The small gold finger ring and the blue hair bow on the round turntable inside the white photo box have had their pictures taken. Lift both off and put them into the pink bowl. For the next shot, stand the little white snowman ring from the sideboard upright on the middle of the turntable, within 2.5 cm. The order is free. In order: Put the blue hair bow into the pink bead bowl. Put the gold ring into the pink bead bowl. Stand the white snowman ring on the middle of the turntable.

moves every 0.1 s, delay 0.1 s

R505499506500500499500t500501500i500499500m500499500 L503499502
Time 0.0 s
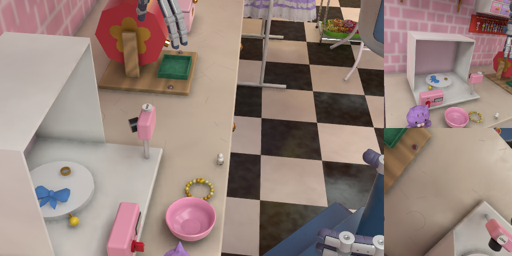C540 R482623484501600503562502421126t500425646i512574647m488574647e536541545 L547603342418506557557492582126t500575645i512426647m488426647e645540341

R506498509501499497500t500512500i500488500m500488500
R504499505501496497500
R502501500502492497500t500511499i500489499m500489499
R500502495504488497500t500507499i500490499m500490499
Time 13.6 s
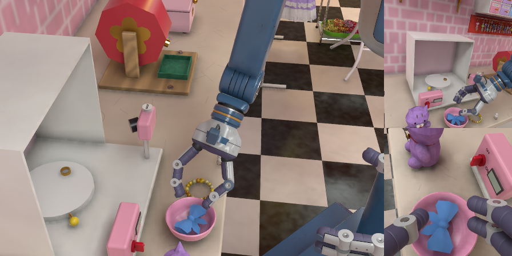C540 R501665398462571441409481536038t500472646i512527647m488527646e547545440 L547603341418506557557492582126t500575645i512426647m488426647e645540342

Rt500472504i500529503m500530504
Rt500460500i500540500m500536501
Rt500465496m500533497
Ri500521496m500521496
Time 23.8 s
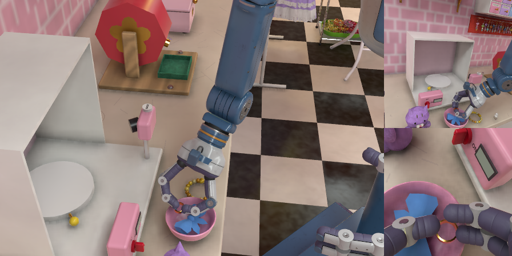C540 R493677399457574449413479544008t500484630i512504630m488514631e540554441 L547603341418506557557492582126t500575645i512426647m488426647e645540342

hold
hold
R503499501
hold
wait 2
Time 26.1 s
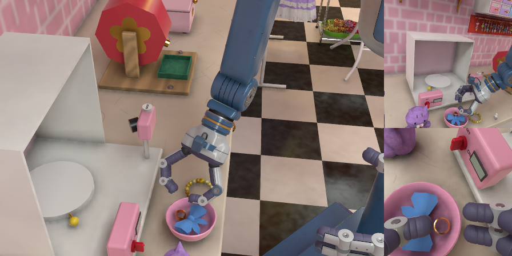C540 R495670401457574449413479544027t500478630i512521631m488522631e543548441 L547603341418506557557492582126t500575645i512426647m488426647e645540342

hold
hold
hold
Rt500498502i500502502m500501502
Rt500488511i500513511m500512511
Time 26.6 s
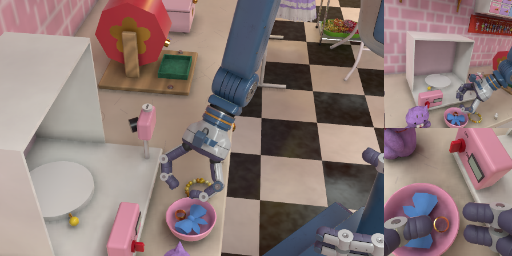C540 R495668402457575449413479544027t500478630i512521631m488522631e544546442 L547603341418506557557492582126t500575645i512426647m488426647e645540342

Rt500471517i500532517m500532517
Rt500455513i500541514m500540513
Rt500462505i500535505m500535505
Rt500476499i500520500
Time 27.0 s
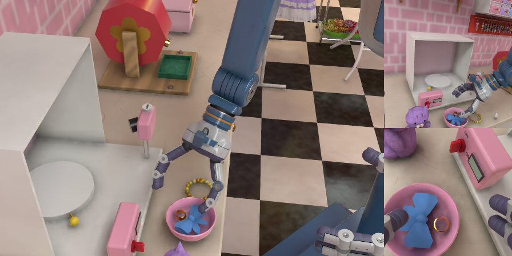C540 R495668402457574449413479544097t500442648i512556648m488556648e544546442 L547603341418506557557492582126t500575645i512426647m488426647e645540342

Rt500489498i500513498m500513498
hold
hold
R503498503500498501500t500512500i500488500m500488500
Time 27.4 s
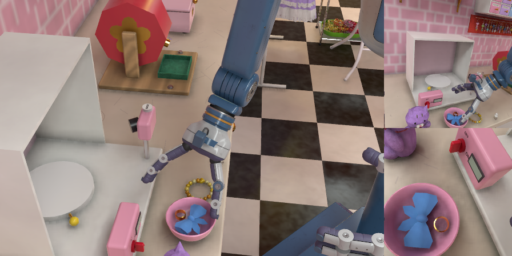C540 R495668402457574449413479544126t500425645i512574646m488573647e544546442 L547603341418506557557492582126t500575645i512426647m488426647e645540342

R505496506500497501500i500488500m500488500
R506495510500496501500t500511500i500489500m500489500
R507494513500495501500t500508499i500490499m500490499
R508494517499493501500t500506500i500489500m500489500
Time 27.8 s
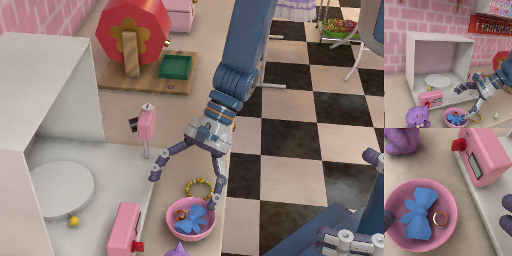C540 R496667404458574448411477540106t500438646i512561647m488560647e543544444 L547603341418506557557492582126t500575645i512426647m488426647e645540342

R510494520499491502500t500506500i500489500m500489500
R511495523500490502500t500506500i500488500m500488500
R512496525500490502500t500507500i500488500m500488500
R513498526500490502500t500508500i500488500m500488500
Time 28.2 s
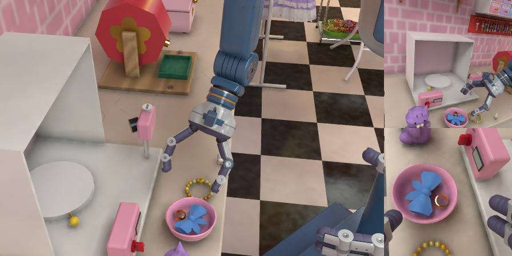C540 R500665413463573442407475528084t500445646i512547647m488546647e536541453 L547603341418506557557492582126t500575645i512426647m488426647e645540342

R514500526500490502500t500508500i500488500m500488500
R514502526499491502500t500509500i500488500m500488500
R514504526499492502500t500509500i500488500m500488500
R514504524500493502500t500509500i500489500m500493500
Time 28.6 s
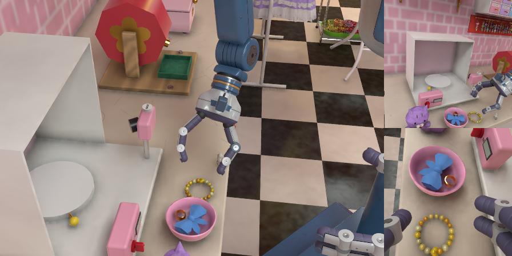C540 R506665424469571437405472514057t500457646i512531647m488531647e522543474 L547603341418506557557492582126t500575645i512426647m488426647e645540342

R513504523500494502500t500511500i500495500m500495500
R512504522499494501500t500512500i500496500m500496500
R512505521499495500500t500512500
R510505521500496500500t500502499i500496499m500496499
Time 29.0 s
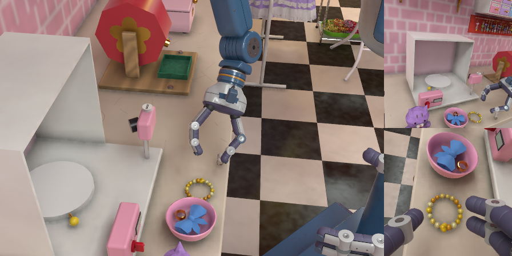C540 R511667431473570434405470507040t500468646i512525647m488526647e516547488 L547603341418506557557492582126t500575645i512426647m488426647e645540342

R510505522500496500500t500504499i500495499m500495499
R511504521499496500500i500499500m500499500
R511504521499497500500t500507499i500498500m500498500
R509504520500498500500t500506499i500498500m500498500
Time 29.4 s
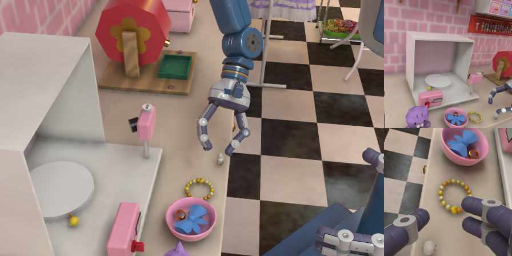C540 R515669438477569432405470502032t500473645i512522646m488522646e513555508 L547603341418506557557492582126t500575645i512426647m488426647e645540342

R509504519500498501500t500501500i500502500m500502500
R508502517
R507501515500500501500t500498501
R506500513501501501500
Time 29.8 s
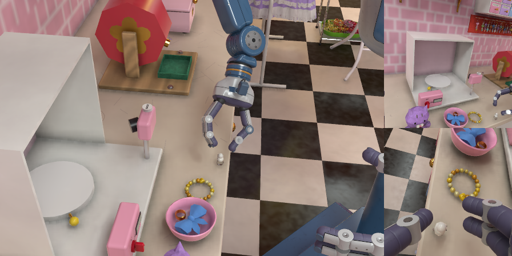C540 R518672443477569431405469500030t500476645i512523646m488523646e514563523 L547603341418506557557492582126t500575645i512426647m488426647e645540342

R505499511
hold
R501497507
hold
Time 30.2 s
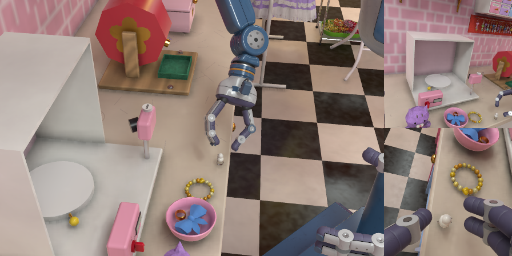C540 R519673445476569432405468501032t500475645i512524646m488524646e514565527 L547603341418506557557492582126t500575645i512426647m488426647e645540342

hold
hold
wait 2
R500496507
hold
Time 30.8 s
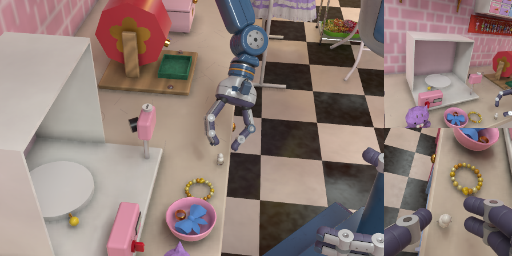C540 R519673445476570432405468501032t500475645i512524646m488524646e515565528 L547603341418506557557492582126t500575645i512426647m488426647e645540342

hold
hold
hold
R500501505t500502500i500499500m500499500
R499507503t500506498i500496499m500496499
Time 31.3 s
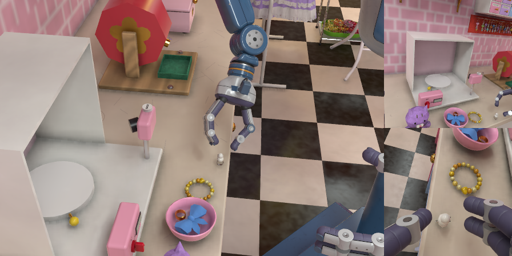C540 R519673445476569432405468501032t500475645i512524646m488524646e515566529 L547603341418506557557492582126t500575645i512426647m488426647e645540342

R499512500t500502500i500499500m500499500
R499515498t500504499i500497499m500496499
R499513498t500498501i500500501m500500501
R500510500
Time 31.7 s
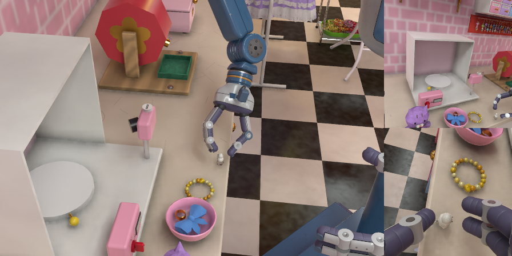C540 R518678444476569432405468501026t500479645i512522646m488522646e511565513 L547603341418506557557492582126t500575645i512426647m488426647e645540342

R501505502
hold
hold
hold
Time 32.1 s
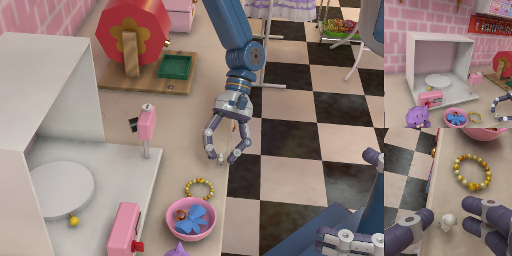C540 R518681443476569432405468501028t500477645i512522647m488522647e509566505 L547603341418506557557492582126t500575645i512426647m488426647e645540342

Rt500505500i500494500m500494500
hold
Rt500505500i500494500m500494500
Rt500505500i500494500m500494500
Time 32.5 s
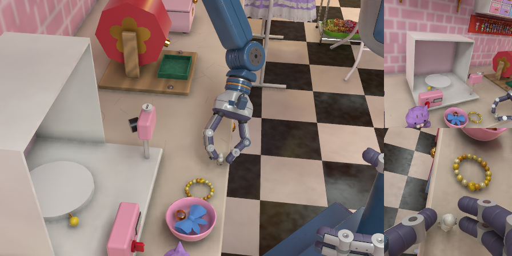C540 R518681443476569432405468501019t500481645i512517647m488518647e509566505 L547603341418506557557492582126t500575645i512426647m488426647e645540342

Rt500505500i500494500m500494500
Rt500505500i500495500m500494500
Rt500501499i500499499m500498499
Rt500503498i500498498m500496498
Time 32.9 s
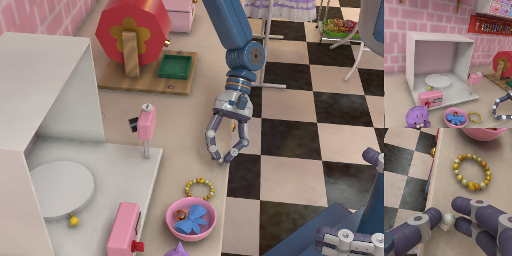C540 R518681443476569432405468501010t500485646i512511647m488513648e509566505 L547603341418506557557492582126t500575645i512426647m488426647e645540342

Rt500507497i500496498m500494497
Rt500508497i500495498m500493497
R501498503
R502491504i500497499m500492497
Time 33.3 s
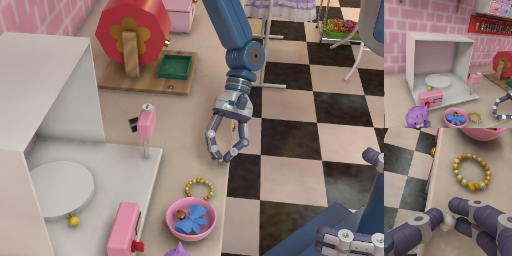C540 R518681443476569432405468501007t500487645i512508645m488513647e509566505 L547603341418506557557492582126t500575645i512426647m488426647e645540342

R502483505
R501480505
R501481505
R501488505
